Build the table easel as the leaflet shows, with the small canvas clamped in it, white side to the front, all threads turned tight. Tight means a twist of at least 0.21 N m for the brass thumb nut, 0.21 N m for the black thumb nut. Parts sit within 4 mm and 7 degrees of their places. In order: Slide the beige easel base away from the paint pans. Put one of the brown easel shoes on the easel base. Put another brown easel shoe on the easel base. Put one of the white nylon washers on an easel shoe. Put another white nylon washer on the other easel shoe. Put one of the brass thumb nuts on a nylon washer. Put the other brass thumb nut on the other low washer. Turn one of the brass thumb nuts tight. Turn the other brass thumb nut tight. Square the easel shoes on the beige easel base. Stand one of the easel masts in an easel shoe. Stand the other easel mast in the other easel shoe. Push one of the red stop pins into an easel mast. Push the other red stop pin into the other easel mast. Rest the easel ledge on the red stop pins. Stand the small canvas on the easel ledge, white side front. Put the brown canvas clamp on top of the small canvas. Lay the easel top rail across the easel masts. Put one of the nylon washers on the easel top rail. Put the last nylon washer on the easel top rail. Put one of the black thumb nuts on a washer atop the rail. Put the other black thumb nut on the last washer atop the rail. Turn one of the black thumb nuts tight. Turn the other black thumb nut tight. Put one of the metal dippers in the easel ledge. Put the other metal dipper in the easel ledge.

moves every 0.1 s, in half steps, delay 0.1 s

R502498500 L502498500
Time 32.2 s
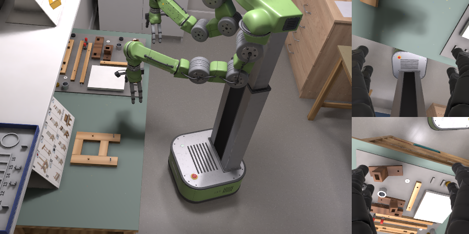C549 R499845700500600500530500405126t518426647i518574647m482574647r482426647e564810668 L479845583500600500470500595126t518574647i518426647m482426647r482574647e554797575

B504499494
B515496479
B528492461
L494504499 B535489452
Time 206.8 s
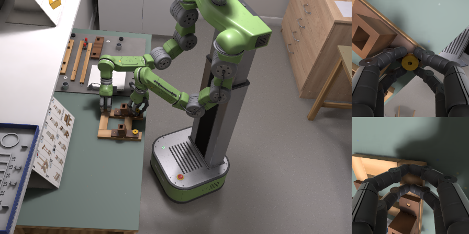C549 R443889586500591459500541591000t518492645i518505644m482505644r482492646e511845646 L484883584491600500576507565008t518512647i518487647m482487647r482513647e558855573

Lt500495500i500505500m500505500r500494500
Lt500495500i500505500m500506500r500494500
L502498500500508500500t500495500i500506500m500506500r500499500
L502498500496544501500t500497498i500505497m500506497r500494497
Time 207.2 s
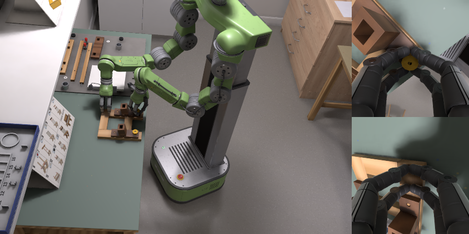C549 R443889586500591459500541591000t518492645i518505644m482505644r482492646e511845646 L484883584491600500573507569000t518507647i518491647m482491648r482508648e558855573

L502500500492586499500t500494496i500510494m500510494r500489494
L502500502490608500500i500509495
L500498502490610502500t500494497i500510495m500509495r500489495
L500498502490610502500t500494497i500511495m500510495r500489495
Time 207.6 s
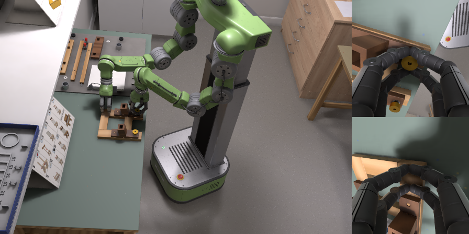C549 R443889586500591459500541591000t518492645i518505644m482505644r482492646e511845646 L485883584491600500599509514000t519505646i518492646m482494646r482506646e559854573

L502498502490610500500t500493497i500512494m500511495r500487494
L502498500490610500500
L502498500490610500500
L502498500490610500500
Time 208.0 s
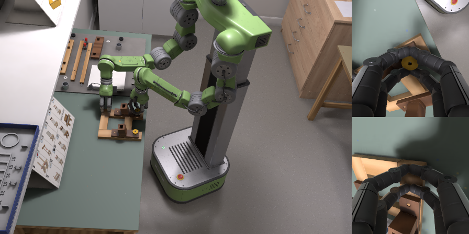C549 R443888586500591459500541591000t518492645i518505644m482505644r482492646e511845646 L484883584491600500579507439000t519505645i518493646m482494646r482506646e560851573

L502498500490610500500
L502498500490612502500
L502498502490612502500
L502498502490610500500
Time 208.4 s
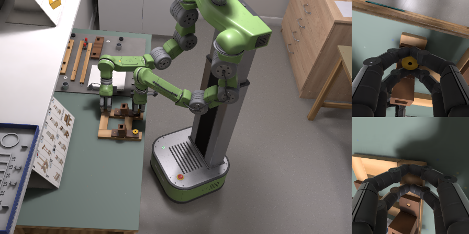C549 R444888586500591459500541591000t518492645i518505644m482505644r482492646e511845646 L484883584491600500510501401000t519505645i518493646m482494646r482506646e561848573

L502498500490610500500
L502498500490610502500
L502498500490612502500
L502498500490610502500
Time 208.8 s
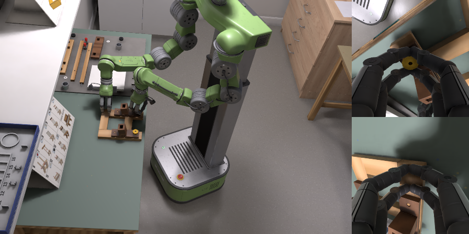C549 R444889586500591459500541591000t518492645i518505644m482505644r482492646e511845646 L485883584491600500436494424000t519505646i518493646m482494645r482506646e562845573

L502498500490610500500
L502498500490610500500
L502498500490610502500
L500498500490610502500
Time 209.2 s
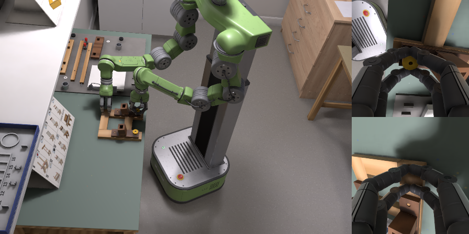C549 R444889586500591459500541591000t518492645i518505644m482505644r482492646e511845646 L485883584492600500401492494000t519505646i518493646m482495645r482506646e563842573

L502498500490612502500
Rm500501500 L502498500490612502500
L502498500490612500500
L500498502490610500500
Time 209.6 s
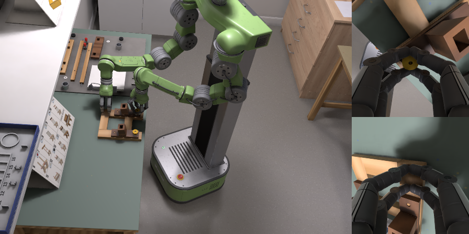C549 R444889586500591459500541591000t518492645i518505644m482505644r482492646e511845646 L485883584491600500427493568000t519505646i518493646m482495645r482506646e564838572

Re500504500 L500498502490610502500e506468499
L502498500490610502500
L502500500490610502500e504494499
Re502500502 L502500500490610502500e500510500
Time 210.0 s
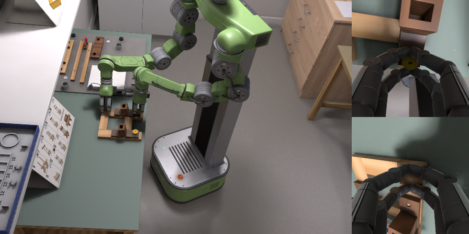C549 R443889586500591459500541591000t518492645i518505644m482506644r482492646e511845646 L484883584491600500498500600000t519505646i518493646m482495645r482506646e565833572

L502498500490604500500t499494497i500512495m500510495r500488494
L500498500494572499500t499498498i500507497m500505497r500493496
L502500502496536501500t499506500i500498499m500496499r500503499
Lt500511501i500492501m500490501r500510501
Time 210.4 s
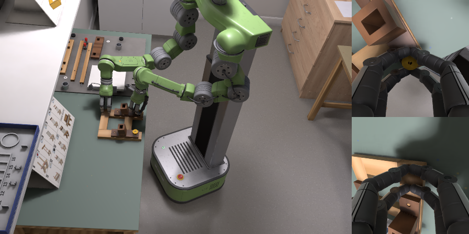C549 R443889586500591459500541591000t518492645i518505644m482506644r482493646e511845646 L484883584491600500557505582000t519505645i518493646m482494645r482506646e565833572

Rm500500501 L502498500t500511501i500490501m500490501r500510501
L502498500500500500500t500509501i500490501m500490502r500509501
Rr500504499 Lt500503500i500495500m500495501
Rt500503499 Li500499500r500502500
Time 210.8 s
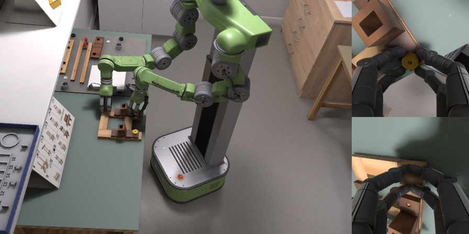C549 R443888586500591459500541591000t518492645i518505644m482506644r482493646e511845646 L485883584491600500559506580018t519517646i518483647m482484646r482516646e565833572

L500500500502500500500t500499500m500501500
L500502498502494500500m500501500
L500500498506456499500
L500500500508414501500
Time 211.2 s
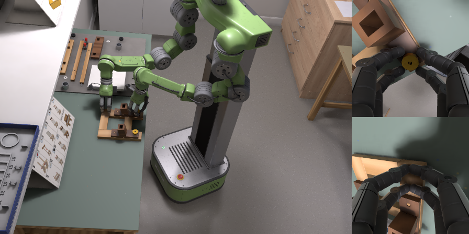C549 R443888586500591459500541591000t518492645i518505644m482506644r482493646e511845646 L484884584491600500555505583017t519516646i518483647m482484646r482517646e565833572

L500498500510392500500
L502498500510390498500
L502500500510388498500
L502500500508388499500
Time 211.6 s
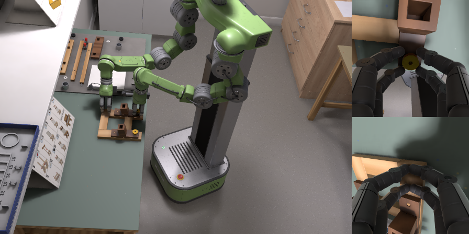C549 R443888586500591459500541591000t518492645i518505644m482506644r482493646e511845646 L484883584491600501482497598017t519516646i518483647m482484646r482517646e565836572

L502500500508388499500
L500498502510388500500
L500500502510388500500
L500498500510388498500
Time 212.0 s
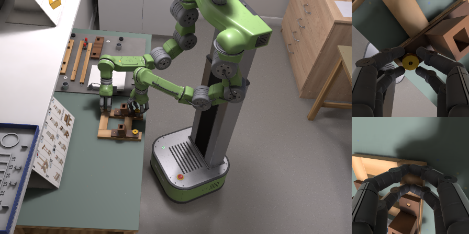C549 R443888586500591459500541591000t518492645i518505644m482506644r482493646e511845646 L484883584491600501416492554017t519516646i518483647m482484646r482517646e564840572

L502500500510390498500
L502500500510390500500
L502500500510388498500
Rt500502499 L502498500510388498500
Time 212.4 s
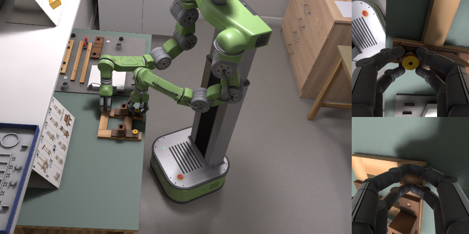C549 R443888586500591459500541591000t518492645i518505644m482506644r482493646e511845646 L484883584491600501403491476017t519516646i518483647m482484646r482517646e563844573

L500498500510388498500
L500500502510390498500
L500500500510388498500
L502500500508388499500
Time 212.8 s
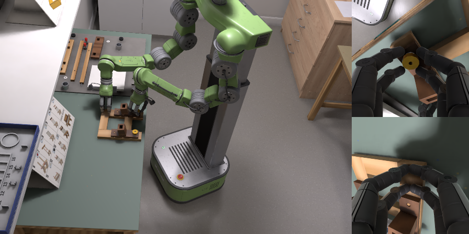C549 R443888586500591459500541591000t518492645i518505644m482506644r482493646e511845646 L484883584491600501451497413017t519516646i518483647m482484646r482517646e562847573

L502500500508388499500
L502498502510390500500
L500498500510388500500
L502500500510390498500
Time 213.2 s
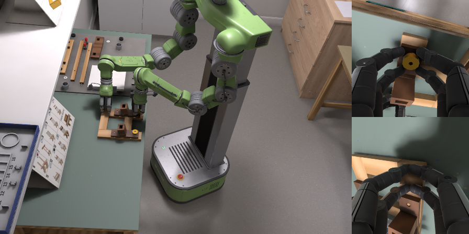C549 R443888586500591459500541591000t518492645i518505644m482506644r482493646e511845646 L484883584491600501529503404017t519516646i518483647m482484646r482517646e560850573

L502500500510388498500
L502500500510388500500
L500498500510390500500
L502498500510390498500
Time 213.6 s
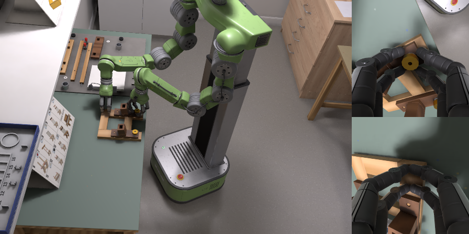C549 R443888586500591459500541591000t518492645i518505644m482506644r482493646e511845646 L484884584491600500590508456017t519516646i518483647m482484646r482517646e559853573

L502500500510390498500
L502500502510388500500t500498500i500503500m500503500r500498500
L500500502510388500500t500496500i500505500m500505500r500496500
L502500500510396498500t500496500r500496500
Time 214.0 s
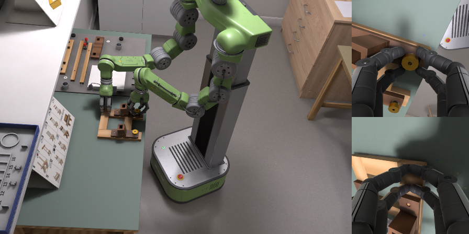C549 R443888586500591459500541591000t518492645i518505644m482506644r482493646e511845646 L484883584491600501593508536015t519515646i518484647m482485647r482516646e558855573

L502500500506434499500t500496500i500505500m500505500r500495500
L502498500t500496500i500505500m500505500r500495500
Lt500496500i500505500m500505500r500495500
Rt500503499 L502500500500500500500t500496500i500505500m500500499r500495500
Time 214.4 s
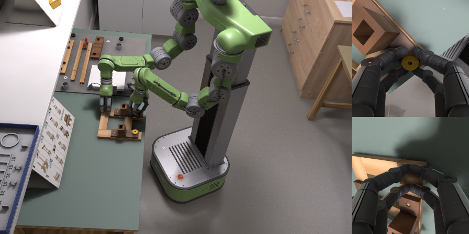C549 R443888586500591459500541591000t518492645i518505644m482506644r482493646e511845646 L484883584491600501572506569004t519510646i518490647m482489647r482511647e558855573

Lt500498500i500501500m500499499r500495500
Lt500498499i500504498m500505498r500497498
L502498500500508500500t500496497i500509495m500511496r500492496
L500498500496546501500t500492496i500514493m500516494r500488493
L500498500492586501500
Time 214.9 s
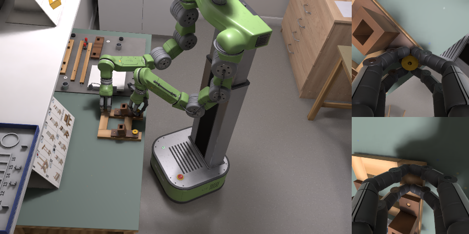C549 R443888586500591459500541591000t518492645i518505644m482506644r482493646e511845646 L484883584491600501573506568000t519508646i518492647m482491646r482508646e558855573

Rr500503498 L502498502490606502500r500489495
L502498502490610502500m500511495
Rt500502499 L502498502490610502500
L502498500490610500500t499501501i500499501m500500501r500501501
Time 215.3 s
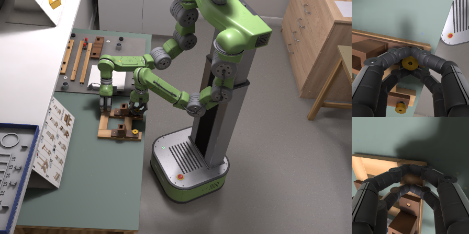C549 R443888586500591459500541591000t518492645i518505644m482506644r482493646e511845646 L484884584491600500599509505000t519506645i518494645m482495645r482506645e559853573

L502500500490610500500t499499501i500502501m500501501r500498501
L502500500490612502500t499499502
L502500500490612502500t500502501i500499500m500501500r500499500
L502500500490610500500t500498499i500506497m500507497r500493497
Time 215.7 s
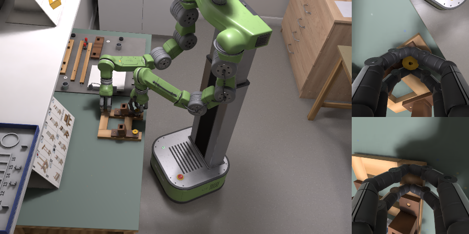C549 R443888586500591459500541591000t518492645i518505644m482506644r482492645e511845646 L484883584491600500572507431000t519505646i518494647m482494647r482508647e560851573

L500500500490610500500t500494497i500512495m500513495r500488495
L500500500490610502500t500491496i500515494m500515493r500485493
L502500500490610502500i500513494
Rr500504499 L502498500490610502500
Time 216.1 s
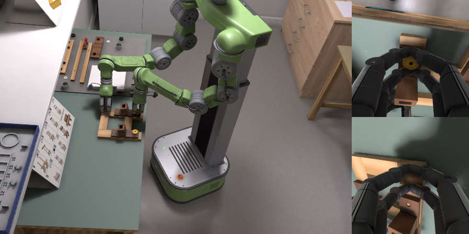C549 R443888586500591459500541591000t518492645i518505644m482505644r482492645e511845646 L484883584491600501500501400000t519503645i518496646m482497646r482506646e561848573

L502498500490610502500
L500498500490612502500
L500498500490612502500
L500498500490610502500
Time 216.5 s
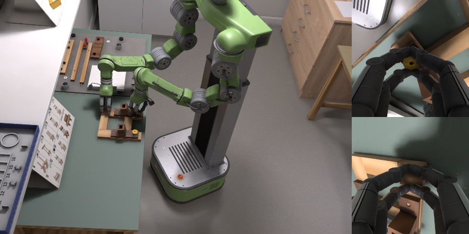C549 R443888586500591459500541591000t518492645i518505644m482505644r482493646e511845646 L484884584491600501428494431000t520502645i518496646m482499645r482505646e562845573

L500498500490610502500
L500498500490610502500
L500498500490610502500
L502498500490610502500
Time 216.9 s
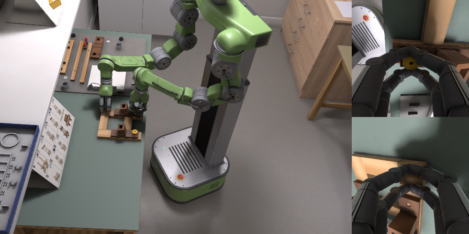C549 R443888586500591459500541591000t518492645i518505644m482505644r482493646e511845646 L484884584491600501400491505000t520502645i518496646m482499645r482505646e563842573

L502498502490610502500
L500498502490610502500
L500498502490612502500
L502498502490610502500
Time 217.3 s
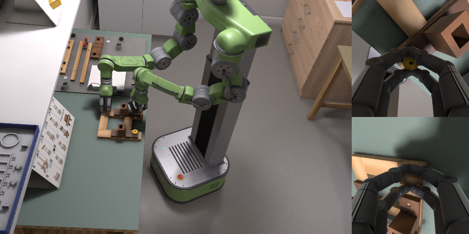C549 R443888586500591459500541591000t518492645i518505644m482506644r482493646e511845646 L484884584491600501434494575000t520501645i518495646m482499645r482506646e564838572

L502498502490610502500
Re500504500 L502498500490610502500e506468499
L502498500490612502500
L502498500490604502500t499496498
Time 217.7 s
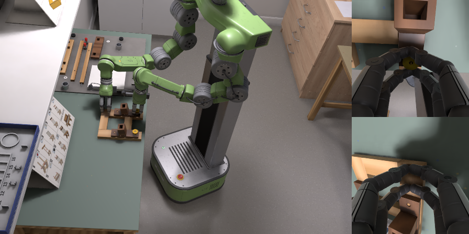C549 R443888586500591459500541591000t518492645i518505644m482506644r482493646e511845646 L484883584492600501509500600000t520501645i518495646m482499645r482506646e565834572

Rt500503499 L502500502494572501500t499500499i500507496m500504498r500492496
L502500502498536502500t499509501i500497499m500493501r500502499
L502498500500512502500t499514502i500489500m500485502r500510501
Lt499515502i500488500m500484502r500512501
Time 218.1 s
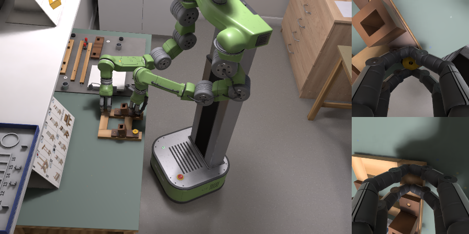C549 R443888586500591459500541591000t518492646i518505644m482506644r482493646e511845646 L484884584492600501558504581000t520503644i518495646m482499645r482506645e565831572

Lt499512502i500488501m500484502r500511502
Lt499505501i500495501m500493501r500505501
Lt499500500m500498500r500501500
L502502502498500500500t500498500i500501500m500502500
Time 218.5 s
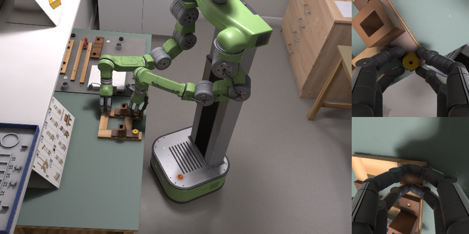C549 R443888586500591459500541591000t518492646i518505644m482506644r482493646e511845646 L484883584491600501559504580020t518519647i518482647m482482647r482518647e566831572

Rt500502499 L502502502498492500500
L502502502502456500500
L500500502506414499500
L500498500508394501500
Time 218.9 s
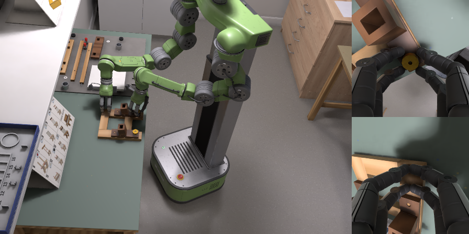C549 R444888586500591459500541591000t518492646i518505644m482506644r482493646e511845646 L485884584491600500548504587018t518517647i518483647m482483647r482517647e566831572

L500498500510390500500
L502498500510388500500
L502500500510388500500
L502500502510388500500
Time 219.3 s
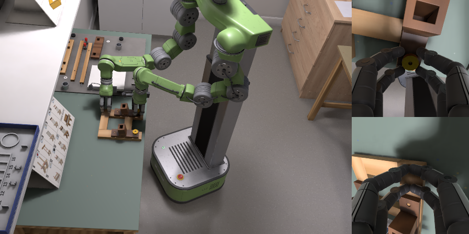C549 R443888586500591459500541591000t518492646i518505644m482506644r482493646e511845646 L484884584491600500472498596018t518517647i518483647m482484647r482517647e565835572

L500500500510388500500
L500498500508388501500
L502498500508388501500
L502500502510388500500
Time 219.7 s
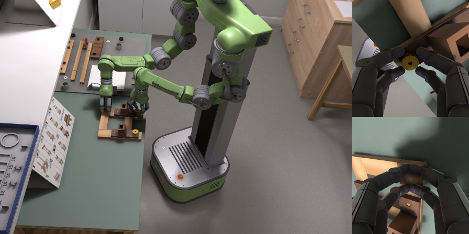C549 R443888586500591459500541591000t518492646i518505644m482506644r482493646e511845646 L484884584491600500411492545018t518517647i518483647m482484647r482517647e564839573

L500500500510390500500
L500500500510390500500
L502500500510388498500
L502500500510388498500
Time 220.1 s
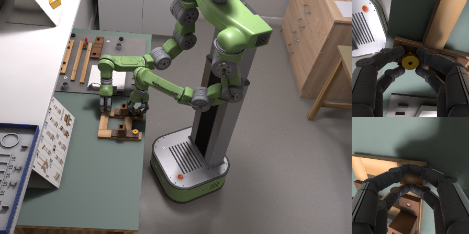C549 R443888586500591459500541591000t518492646i518505644m482506644r482493646e511845646 L484884584491600500406491466018t518517647i518483647m482484647r482517647e563843573

L502498500510388500500
L500498502510390500500
L500500500510390500500
L502500500510390498500
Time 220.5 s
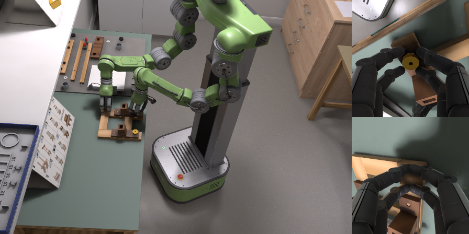C549 R443888586500591459500541591000t518492646i518505644m482506644r482493646e511845646 L484884584491600500460496408017t518517647i518483647m482484647r482517647e562846573

L502500500508388499500
L500500502508388501500
L500500502510388500500
L502498500510388500500
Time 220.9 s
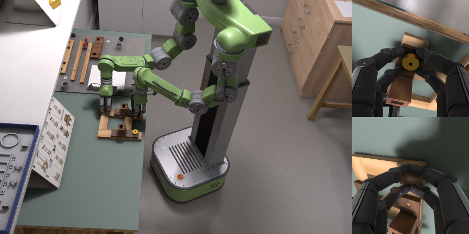C549 R443888586500591459500541591000t518492646i518505644m482505644r482493646e511845646 L484884584491600499539503408017t518517647i518483647m482484647r482517647e561849573

L502498498510388500500
L502500500510390500500
L500500500510390500500
L500498500510390500500
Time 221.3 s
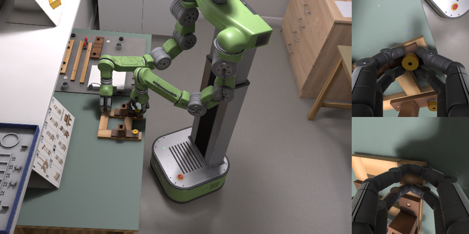C549 R443888586500591459500541591000t518492646i518505644m482505644r482493646e511845646 L485884584491600500594508466017t518517647i518483647m482484647r482517647e560852573

L502498500510388500500t500496500i500503500m500503500r500497500
L502500500510388500500t500494500i500505500m500505500r500495500
L502500502508396501500i500505500m500505500
L502498502506434499500t500494500i500505500m500506500r500495500
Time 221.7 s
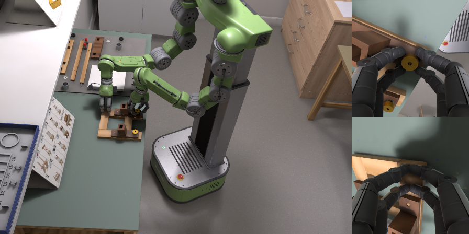C549 R443888586500591459500541591000t518492646i518505644m482505644r482493646e511845646 L484884584491600500589508545013t518514647i518485647m482486647r482515647e559855573

L502498500502476500500t500494500i500505500m500506500r500495500
L502500500500496500500t500494500i500505500m500501500r500495500
Li500505500m500500499r500495500
Li500506500r500499500
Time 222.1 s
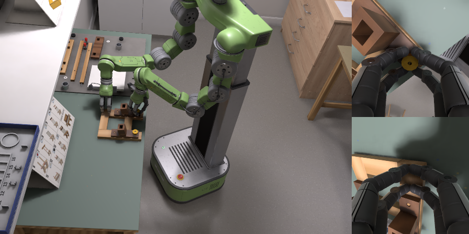C549 R443888586500591459500541591000t518492646i518505644m482505644r482493646e511845646 L484884584491600500572506569001t518507647i518490647m482489648r482510647e558855574

L502500500500508500500t500496498i500505498m500508497r500495498
L500500500496546501500t500493496i500509495m500514495r500491495
L502500500492586499500i500509494r500490495
L502498500490606500500i500509495
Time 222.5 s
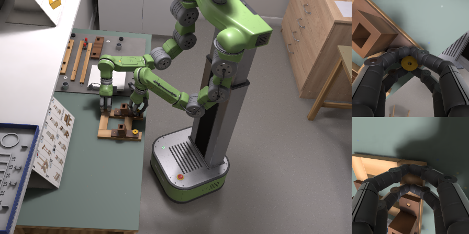C549 R443888586500591459500541591000t518492646i518505644m482505644r482493646e511845646 L484884584491600500581507559000t519505647i518492647m482491646r482509647e558855573

L500498502490610500500t499494497i500510495m500511496r500491496
Rr500503498 L500498502492610499500t499493497i500512495m500511495r500490496
L502498502492610499500i500513494m500512494r500489495
L502498500490610502500
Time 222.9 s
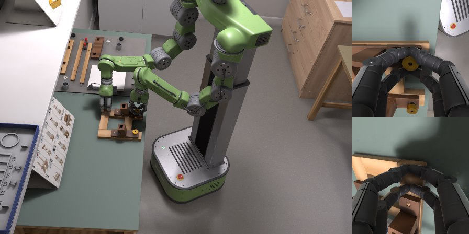C549 R444888586500591459500541591000t518492646i518505644m482505644r482493646e511845646 L484884584492600500598508485000t519503646i518492646m482494646r482507646e559853573

L502498502490612502500
L502498502490612500500t499493496
L502498500490610500500
L502498500490610500500
